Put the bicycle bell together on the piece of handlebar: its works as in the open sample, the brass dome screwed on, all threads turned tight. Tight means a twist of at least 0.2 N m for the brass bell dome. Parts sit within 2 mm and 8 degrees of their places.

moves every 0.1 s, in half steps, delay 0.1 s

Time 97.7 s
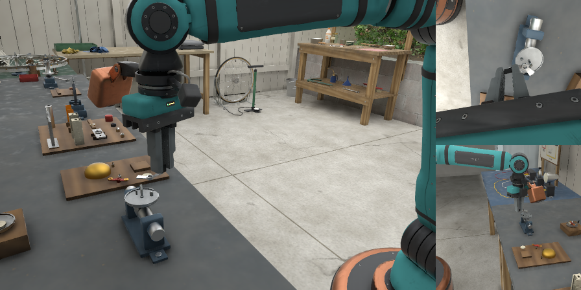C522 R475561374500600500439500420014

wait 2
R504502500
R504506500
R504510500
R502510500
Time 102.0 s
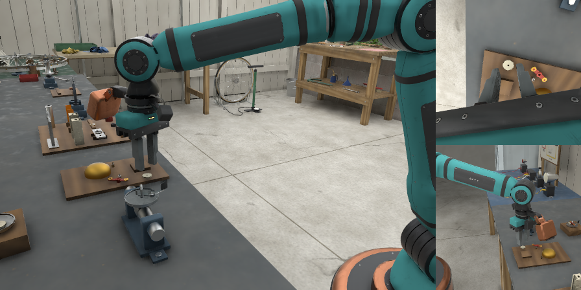C522 R458580415500600500444500417028

hold
R502510500
R502522500
R502528500
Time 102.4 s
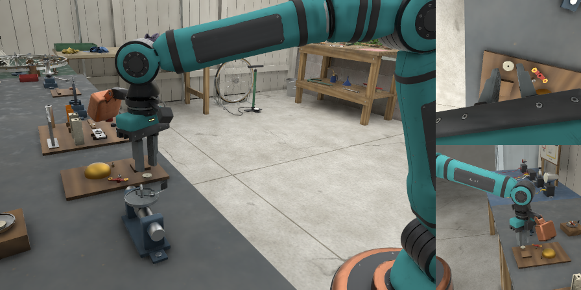C522 R458582415500600500444500417028

R502524502
R502512502
hold
hold
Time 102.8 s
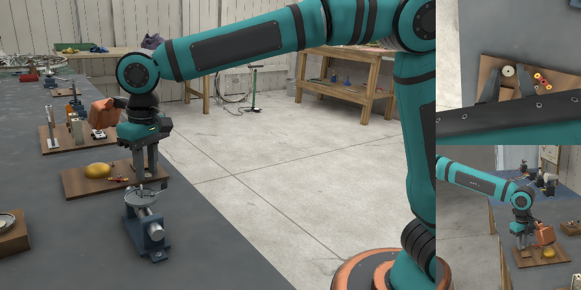C522 R458586415500600500444500417028

hold
R504498500500498500487
hold
hold
R502496500500500500494
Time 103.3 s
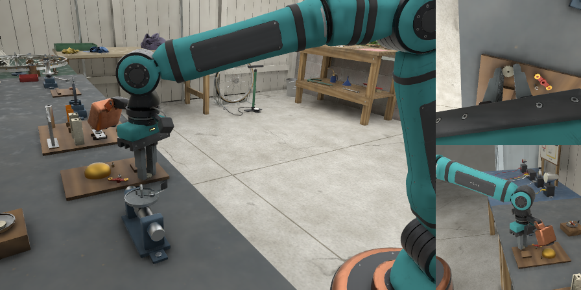C522 R458586415500600500445500417019

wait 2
R502492502
R502482502
R502466498
R504450494
R505434478
